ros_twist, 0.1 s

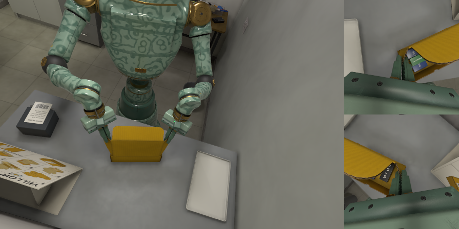R 545 -116 181, 36 27 -89, 62 -78 2, 3. L 540 129 180, 37 -25 -89, -58 -81 -2, 4. Base. Camera 896 -11 901, -55 19 -82, 5 98 19

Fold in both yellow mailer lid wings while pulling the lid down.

right_twist: {linear: {x: -0.017, y: 0.027, z: 0.003}, angular: {x: 0.00, y: -0.01, z: -0.84}}
right_gripper: {position: 0.005}
left_twist: {linear: {x: -0.010, y: -0.027, z: 0.000}, angular: {x: -0.03, y: 0.01, z: 0.81}}
left_gripper: {position: 0.001}
cmd_vel: {linear: {x: 0.000, y: 0.000}, angular: {z: 0.00}}
